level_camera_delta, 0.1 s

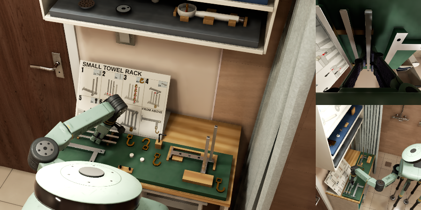R -250 1322 1167, -41 91 11, -25 0 -97, 9. Base. Camera 1375, 1 69 72, 100 -1 0

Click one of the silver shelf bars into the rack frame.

R501493500500500500491 B500500500
